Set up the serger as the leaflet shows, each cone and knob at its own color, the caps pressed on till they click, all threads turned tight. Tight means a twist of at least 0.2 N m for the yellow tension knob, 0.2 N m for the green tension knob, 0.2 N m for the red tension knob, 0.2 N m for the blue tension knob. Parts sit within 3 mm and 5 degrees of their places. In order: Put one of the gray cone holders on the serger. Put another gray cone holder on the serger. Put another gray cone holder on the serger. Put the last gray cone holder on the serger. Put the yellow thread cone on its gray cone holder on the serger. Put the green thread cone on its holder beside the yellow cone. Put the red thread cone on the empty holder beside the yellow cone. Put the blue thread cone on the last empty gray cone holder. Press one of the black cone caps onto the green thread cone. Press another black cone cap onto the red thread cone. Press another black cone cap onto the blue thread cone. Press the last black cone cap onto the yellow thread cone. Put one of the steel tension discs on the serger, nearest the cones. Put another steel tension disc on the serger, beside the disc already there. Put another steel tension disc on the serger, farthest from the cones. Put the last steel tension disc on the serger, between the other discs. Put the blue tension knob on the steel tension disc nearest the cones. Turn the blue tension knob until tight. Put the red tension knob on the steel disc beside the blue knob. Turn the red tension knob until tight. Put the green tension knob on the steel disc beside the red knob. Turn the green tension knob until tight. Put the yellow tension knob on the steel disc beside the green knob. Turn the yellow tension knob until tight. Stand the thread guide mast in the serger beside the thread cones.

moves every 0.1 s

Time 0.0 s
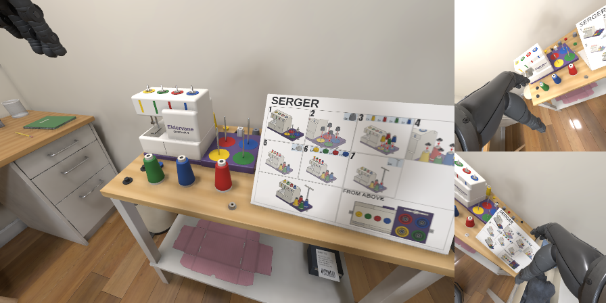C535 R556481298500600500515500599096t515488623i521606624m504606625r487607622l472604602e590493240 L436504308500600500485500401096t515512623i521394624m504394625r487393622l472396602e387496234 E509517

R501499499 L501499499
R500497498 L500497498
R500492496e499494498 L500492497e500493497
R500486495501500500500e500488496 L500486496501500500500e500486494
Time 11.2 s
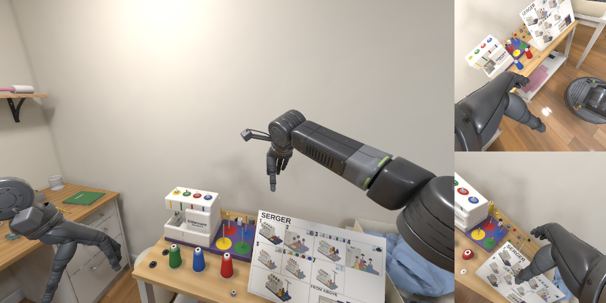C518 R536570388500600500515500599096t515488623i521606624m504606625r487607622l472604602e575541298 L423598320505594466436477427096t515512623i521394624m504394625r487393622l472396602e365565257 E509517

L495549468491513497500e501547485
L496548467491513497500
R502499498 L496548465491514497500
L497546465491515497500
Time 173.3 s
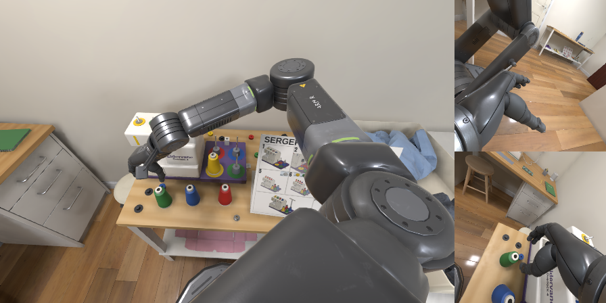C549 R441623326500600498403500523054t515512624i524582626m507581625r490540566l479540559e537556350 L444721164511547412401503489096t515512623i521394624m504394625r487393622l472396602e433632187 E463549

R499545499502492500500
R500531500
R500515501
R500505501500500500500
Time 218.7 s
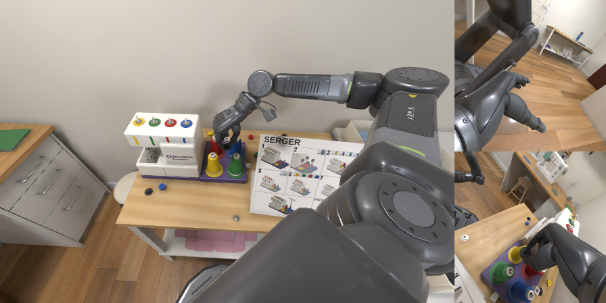C549 R501614355499600500404499473006t515532624i516560626m507545563r490543556l478542551e592553331 L444721164511547412401503489096t515512623i521394624m504394625r487393622l472396602e433632187 E463549

R528528512500502499500
R513524506
R502514502
hold
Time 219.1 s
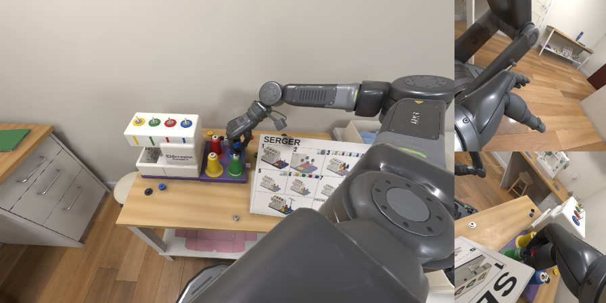C549 R509624358500600500403500475006t515532624i516560626m507545563r490543556l478542551e595555329 L443721164511547412401503489096t515512623i521394624m504394625r487393622l472396602e433632187 E463549

R498500501
hold
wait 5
R497499500
R496499500
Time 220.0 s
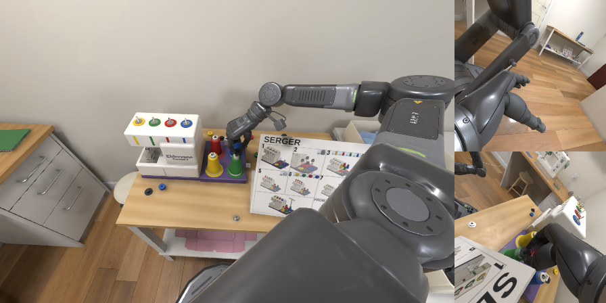C549 R509624358500600500403500475006t515532624i516560626m507545563r490543556l478542551e595555329 L444721164511547412401503489096t515512623i521394624m504394625r487393622l472396602e433632187 E463549

hold
hold
hold
R499502500
R499505500499500501500e500498501
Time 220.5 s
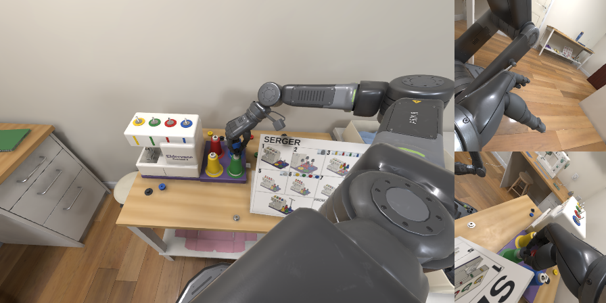C549 R509624358500600500403500475006t515532624i516560626m507545563r490543556l478542551e594555329 L444721164511547412401503489096t515512623i521394624m504394625r487393622l472396602e433632187 E463549

R499507500e499498501
R499507501
R499506500
R499505500
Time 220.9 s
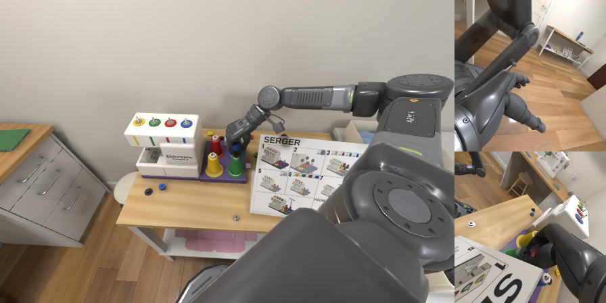C549 R509627358499600499403499475006t515532624i516560626m507545563r490543556l478542551e594555330 L444721164511547412401503489096t515512623i521394624m504394625r487393622l472396602e433632187 E463549

R498503500
hold
hold
hold
R499502500
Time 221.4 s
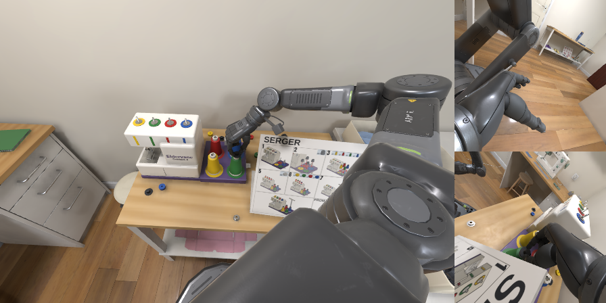C549 R509628358499600499403499475006t515532624i516560626m507545563r490543556l478542551e593555330 L444721164511547412401503489096t515512623i521394624m504394625r487393622l472396602e433632187 E463549

R499504500
R499507500
R499509500t501509497
R500511500t501512497i501489497
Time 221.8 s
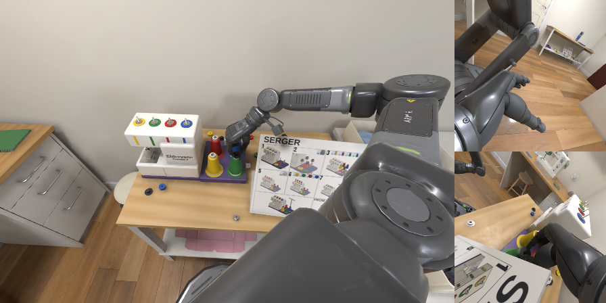C549 R508629359499600499403499475006t515531624i516559625m507545563r490543556l478542551e593555331 L443721165511547412401503489096t515512623i521394624m504394625r487393622l472396602e433632188 E463549

R500512500t501514496i501488496
R500514500t502516495i502486495
Rt502518494i503485494
R501515501t502520494i503483494
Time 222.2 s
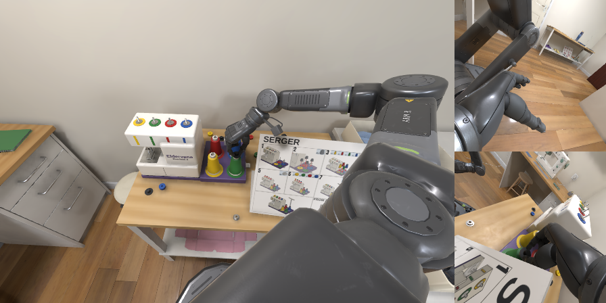C549 R508629359499600500403499475007t515530624i516558625m507545562r490543556l478542551e592555332 L443721165511547412401503489096t515512623i521394624m504394625r487393622l472396602e432632189 E463549

R501514500
R502509500
R502504500i502484493
R502501500
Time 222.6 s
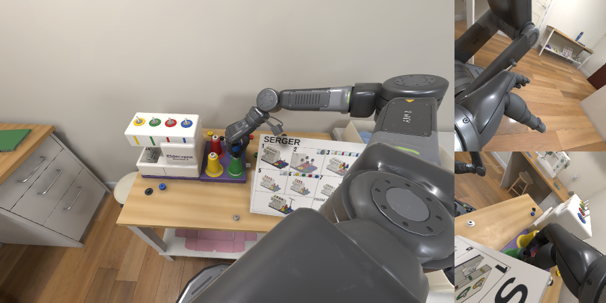C549 R508629358499600499403499475007t515530624i516558625m507545562r490543556l478542551e593555331 L443721165511547412401503489096t515512623i521394624m504394625r487393622l472396602e433632188 E463549

R501499500
R500497501
hold
hold
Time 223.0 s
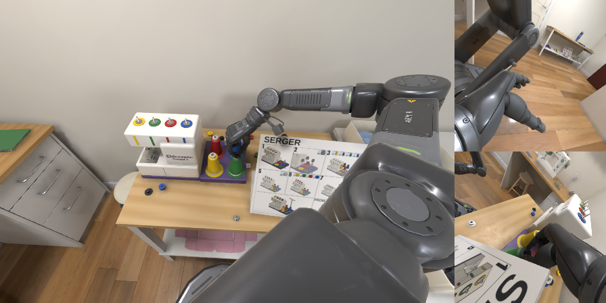C549 R509629358499600499403499474006t515532624i516560625m507545562r490543556l478542551e593555330 L444721164511547412401503489096t515512623i521394624m504394625r487393622l472396602e433632187 E463549

R499497500501502500500i503482493
Rt501513496i502488495m500500502r500499502l500500501
Rt501502499i501499499m500499506r500499503l500499503
R498497501500499500500t501495500i500507500m500497508r500498508l501498507
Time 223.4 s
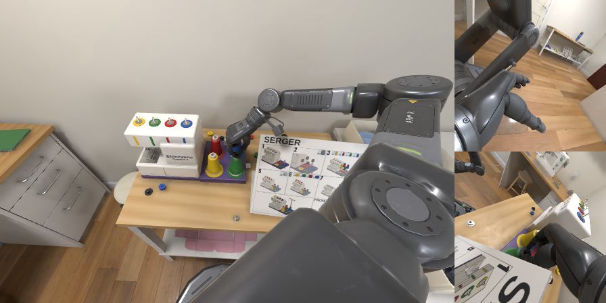C549 R509628358499600500403499476005t515532624i516560625m507544566r490542558l478541553e594555330 L444721164511547412401502489096t515512623i521394624m504394625r487393622l472396602e433632187 E463549

R498497500500500500500t500493500i499508500m499499508r500498507
R498498500
R499491501t500497500m500500502r500499503l500500502
R498482505m500500502
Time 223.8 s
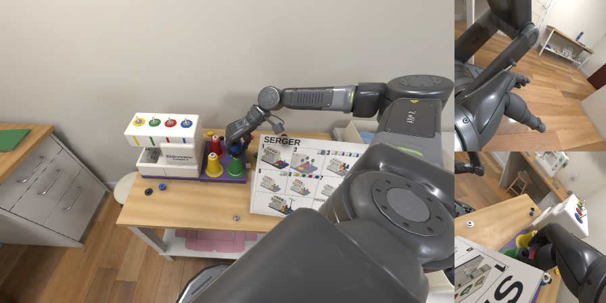C549 R509626358499600500403499476015t515526624i515568625m506543573r490540565l479539559e594555330 L444721164511547412401503489096t515512623i521394624m504394625r487393622l472396602e433632187 E463549

R493477519500504500500r500500501
R488479536500508500500
R484485549500512500500i500499500e477494519
R483493554500514499500
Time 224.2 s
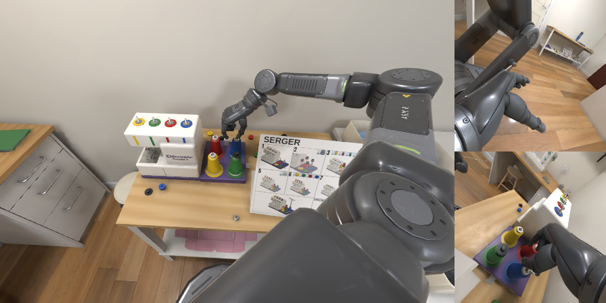C549 R504619373499600500401499487015t515525624i515568625m506543574r490540566l479540559e589553333 L444721165511547412401503489096t515512623i521394624m504394625r487393622l472396602e433632188 E463549

R483499554500515499500
R483502553500515499500
R484508552500516500500
R484515550501517500500
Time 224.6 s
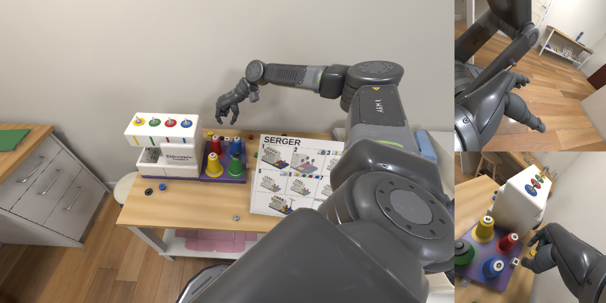C549 R499620393499600499400499508015t515525624i515568625m506543574r490540566l479540559e577553341 L444721164511547412401503489096t515512623i521394624m504394625r487393622l472396602e433632187 E463549

R485525547501517500500e464509515
R487533541501516499500
R490543533501516499500
R492549524501515499500
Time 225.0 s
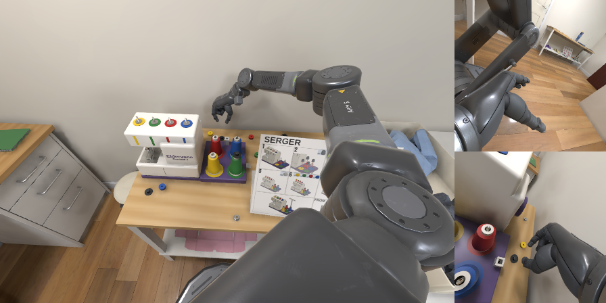C549 R494634409500600499405500530015t515525624i515568625m506543574r490540566l479540559e563559346 L444721164511547412401503489096t515512623i521394624m504394625r487393622l472396602e433632187 E463549

R495554515501513500500
R497553509501511500500
R500544504501508500500e484523499
R500531501
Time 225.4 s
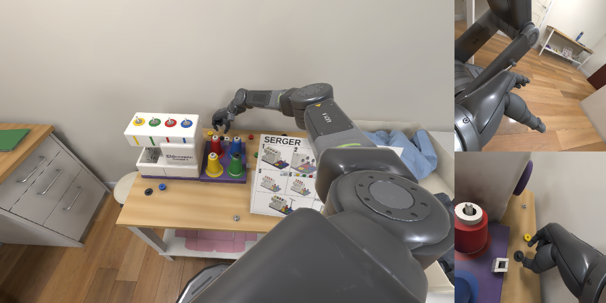C549 R493653412499600499409500542015t515525624i515568625m506543574r490540566l479540559e554570347 L444721164511547412401503489096t515512623i521394624m504394625r487393622l472396602e433632187 E463549

R500515500
R499506499
hold
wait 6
R500499499
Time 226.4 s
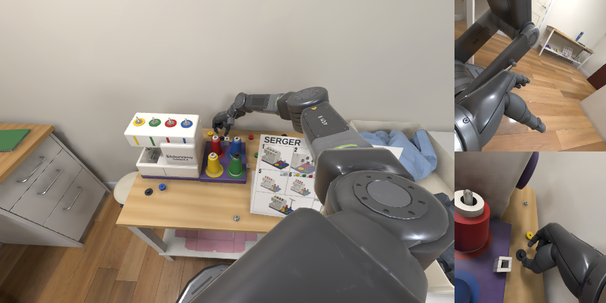C549 R493655412500600500409500543015t515525624i515568625m506543574r490540566l479540559e553572346 L444721164511547412401503489096t515512623i521394624m504394625r487393622l472396602e433632187 E463549

R501499499
hold
hold
hold
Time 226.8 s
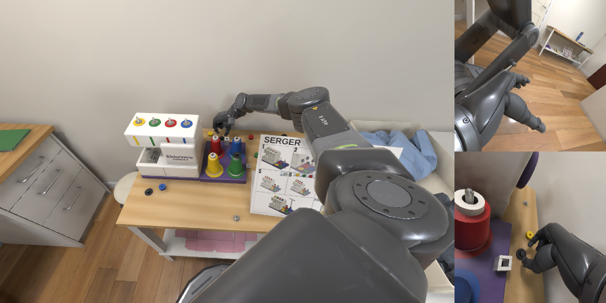C549 R494655412500600500410500543015t515525624i515568625m506543574r490540566l479540559e553572346 L444721164511547412401503489096t515512623i521394624m504394625r487393622l472396602e433632187 E463549

R500508500500501499500
R501517500
R501519500
R500512500
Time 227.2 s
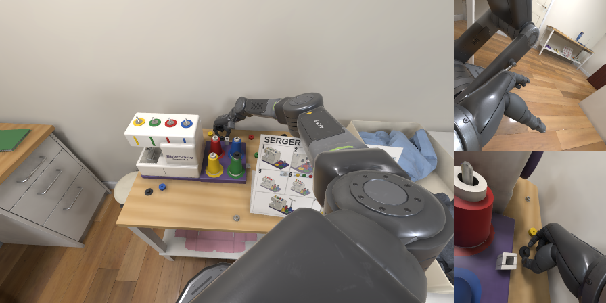C549 R494661412500600500410500543015t515525624i515568625m506543574r490540566l479540559e551576346 L444721164511547412401503489096t515512623i521394624m504394625r487393622l472396602e433632187 E463549

R499505500
hold
hold
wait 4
Rt500505500i500494500
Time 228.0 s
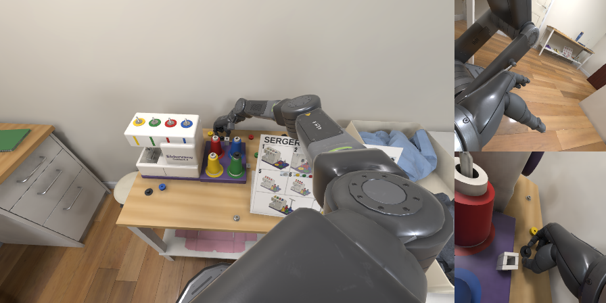C549 R494662412500600500410500543015t515526624i515568625m506543574r490540566l479540559e550577345 L444721164511547412401503489096t515512623i521394624m504394625r487393622l472396602e433632187 E463549

Rt500510500i501490500
Rt500504499i500496499
Rt501511498i502489497m500500497r500500498l500500498
Rt502516495i503485494r500500497
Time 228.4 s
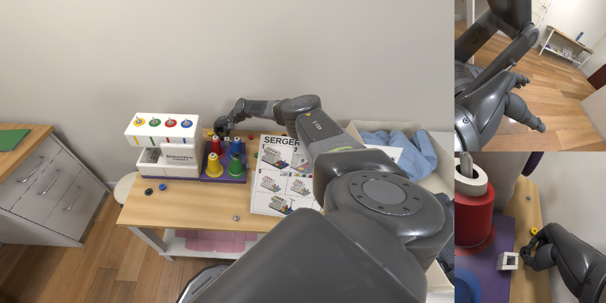C549 R494662412500600500410500543005t515532624i516561625m506544573r490540565l478540558e550577345 L444721164511547412401503489096t515512623i521394624m504394625r487393622l472396602e433632187 E463549

Rt502517495i503483494m500500497r500500497l501500497
R500494499m500500497r500500497
R500486499500499500500m500500497r500500497l501501498
R499472498500497500500m500500497r500500497l500500498
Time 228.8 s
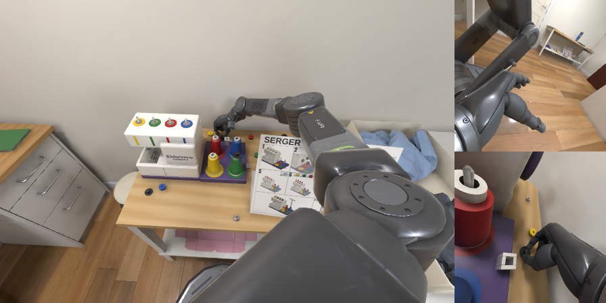C549 R494659412500600500410500543005t515532624i516560625m506544569r490540561l479540555e551575346 L444721164511547412401503489096t515512623i521394624m504394625r487393622l472396602e433632187 E463549

R498460495500492500500m500500497r500500497l500500498
R497452489500488500500e520468502
R496451483500486500500m500500497r500501497l500501498
R495453476500485500500
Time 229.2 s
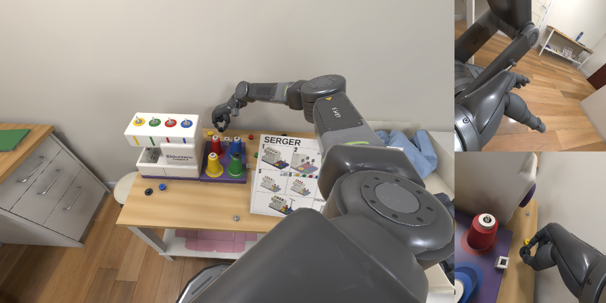C549 R493641407500600501404500528005t515532624i516560625m506544565r490540558l479541553e559564347 L444721164511547412401503489096t515512623i521394624m504394625r487393622l472396602e433632187 E463549

R494457471499484500500m500500497l500501498
R493460466499483500500
R492463463499483500500m500501498r499501499l500501499
R491468460500484500500
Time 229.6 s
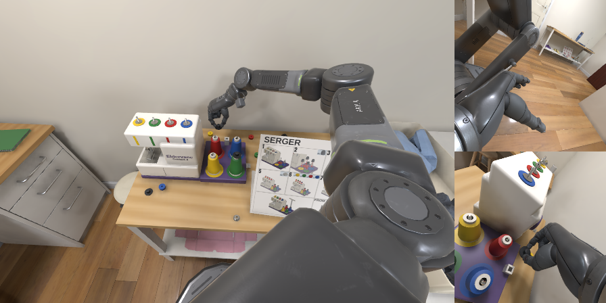C549 R490626394500600500400500506005t515532624i516560625m506544563r490541556l478542551e567557345 L444721164511547412401503489096t515512623i521394624m504394625r487393622l472396602e433632187 E463549

R490475457500486500500e515485495
R492487463499489500500r500502499
R495502476499493500500
R498511491
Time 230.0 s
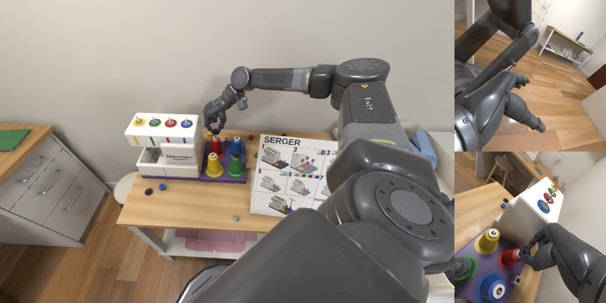C549 R488623382500600501400500492005t515532624i516560625m506545562r490543556l478542551e572553344 L444721165511547412401503489096t515512623i521394624m504394625r487393622l472396602e433632188 E463549

hold
hold
hold
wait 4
R498501501
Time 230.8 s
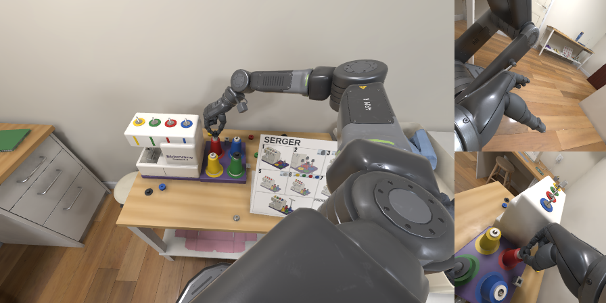C549 R488624382500600500400500492005t515532624i516560625m506545562r490543556l478542551e571554343 L444721164511547412401503489096t515512623i521394624m504394625r487393622l472396602e433632187 E463549

R497502502
R497503502
R498504501
R499506500
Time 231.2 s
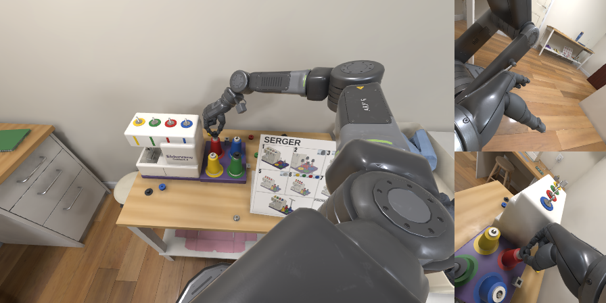C549 R487625383500600500400500492005t515532624i516560625m506545562r490543556l478542551e570555344 L444721164511547412401503489096t515512623i521394624m504394625r487393622l472396602e433632187 E463549

R500507499
R500506499
R499505500
hold
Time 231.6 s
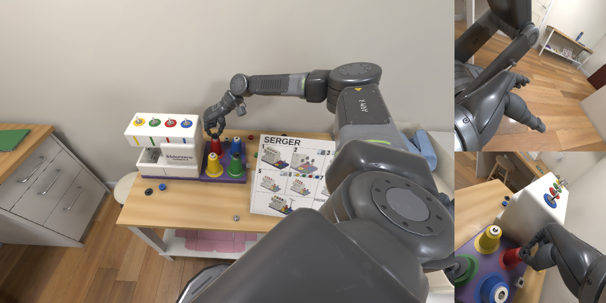C549 R487628382500600500400500492006t515532624i516560625m506545562r490543556l478542551e570556344 L444721164511547412401503489096t515512623i521394624m504394625r487393622l472396602e433632188 E463549

R499501500
R499499500500500501500
hold
hold
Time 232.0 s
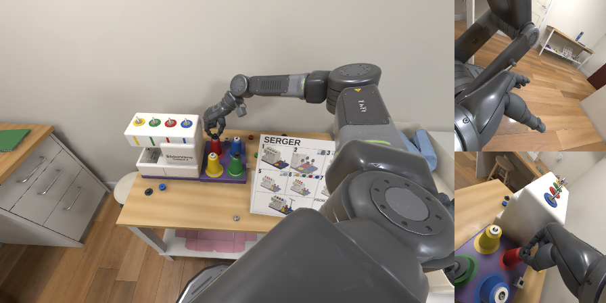C549 R487628382499600500400499492006t516532624i516560625m506545562r490543556l478542551e570556344 L444721164511547412401503489096t515512623i521394624m504394625r487393622l472396602e433632187 E463549

hold
hold
hold
R498500500
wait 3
R498502500
R498504500
R498507500
R499510500
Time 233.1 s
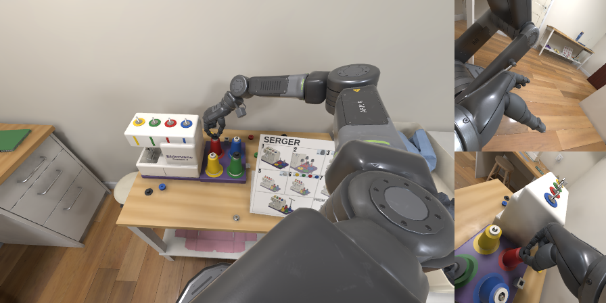C549 R487629383499600500400499493006t516531624i517559625m506545562r490543556l478542551e570557345 L443721165511547412401502489096t515512623i521394624m504394625r487393622l472396602e433632188 E463549

R499513500
R499515500
R499515500
R500516500
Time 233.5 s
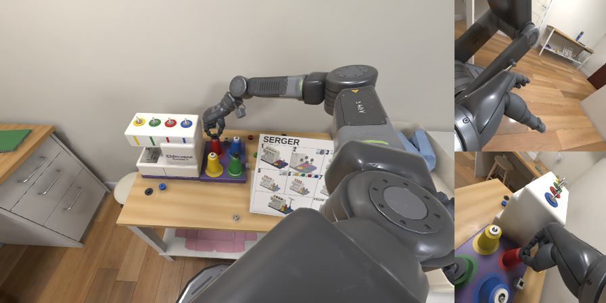C549 R486629384498600501400499493007t516530625i517558624m506545562r490543556l478542551e569557346 L443721165511547412401503489096t515512623i521394624m504394625r487393622l472396602e432632189 E463549

R500516500499499499500
hold
R500511500
R501506500
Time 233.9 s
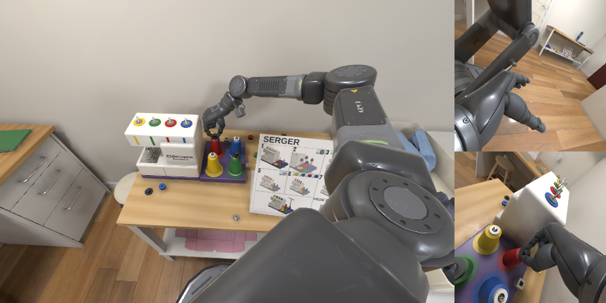C549 R486629384499600500400499492007t516529625i517558624m506545562r490543556l478542551e568557346 L443721165511547412401503489096t515512623i521394624m504394625r487393622l472396602e432632189 E463549

R500502500
R500500500
R500499500
R499498500
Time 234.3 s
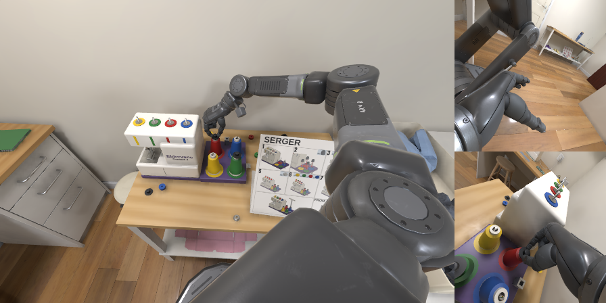C549 R487629382500600500400500492006t516530624i517559625m506545562r490543556l478542551e570557344 L444721164511547412401503489096t515512623i521394624m504394625r487393622l472396602e433632187 E463549

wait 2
R499498500500501500500t501517495i501488495m500500501r500500501
R499498500500502500500t500508497i500496498m500500504r500500503l500500502
R499498500500501500500t500499499i499506500m500499509r500498507l501497505
Rt500495500i499509501m500499506r500497508l501496506
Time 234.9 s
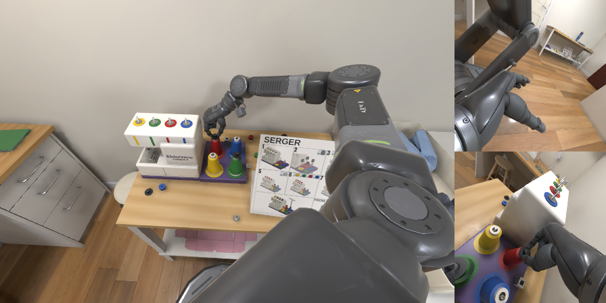C549 R487629382499600500400499493006t515531624i516560624m507544567r490542559l478541553e570557344 L444721164511547412401503489096t515512623i521394624m504394625r487393622l472396602e433632187 E463549

Rt500494500i499509501r500498506l501498506
R499498499500501500500t500496501m500500502r500499503
R500490500i500501500r500500502e503492499
R503479501500502500500m500500502
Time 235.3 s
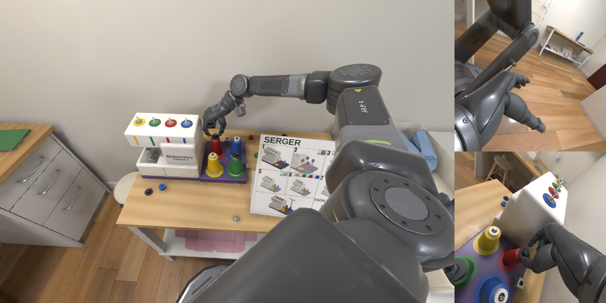C549 R487627382499600500400499494016t515525625i515568625m507543571r490540565l479539559e571556344 L444721164511547412401503489096t515512623i521394624m504394625r487393622l472396602e433632187 E463549

R514467506500508500500m500500502
R527462510500516499500m500500502
R537467514500520500500m500500502
R542476516500521500500
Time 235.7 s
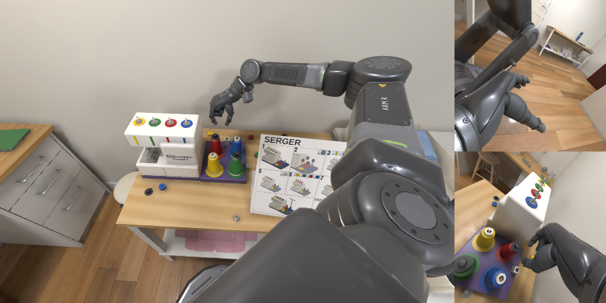C549 R496614386499600500401499511016t515525625i515568625m507543573r490540566l479539559e580551339 L444721164511547412401503489096t515512623i521394624m504394625r487393622l472396602e433632187 E463549

R542486517500521500500
R540490517500522499500
R538494516500522499500
R537495515500521500500
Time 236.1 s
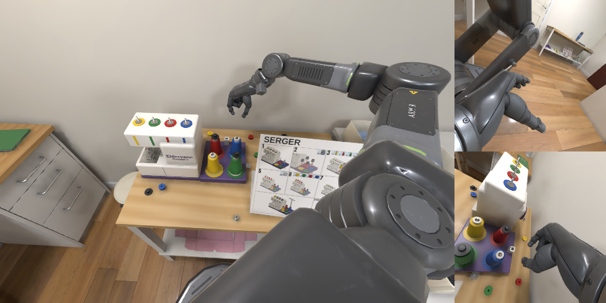C549 R513610393499600500408499540016t515525625i515568625m507543574r490540566l479539559e591551332 L444721164511547412401503489096t515512623i521394624m504394625r487393622l472396602e433632187 E463549

R536497514500521500500
R536497515500521500500
R535498515500522499500
R535499515500522499500
